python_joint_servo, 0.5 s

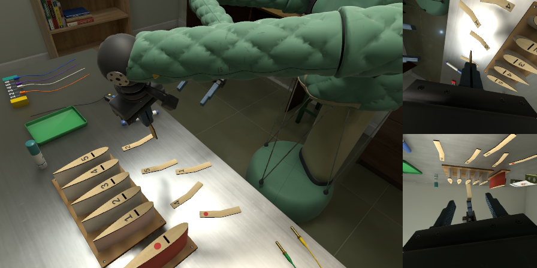R joints 92 6 -90 107 -146 58 -122, 685 375 182, 60 66 -45, -79 57 -22, 70. L joints -43 128 32 84 139 -78 -34, 803 502 196, -10 -32 -94, 68 66 -30, 2. Torso joints 562. Camera 739 1005 634, -10 -71 -69, -99 8 7
right.servo_j([1.614, 0.108, -1.568, 1.876, -2.548, 1.006, -2.132])
right.gripper.move(0.070)
left.servo_j([-0.742, 2.235, 0.553, 1.473, 2.432, -1.366, -0.597])
left.gripper.move(0.002)
torso.move(0.562)

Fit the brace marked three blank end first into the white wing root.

right.servo_j([1.629, 0.134, -1.558, 1.931, -2.533, 1.035, -2.121])
left.servo_j([-0.823, 2.368, 0.517, 1.257, 2.237, -1.334, -0.810])
left.gripper.move(0.000)
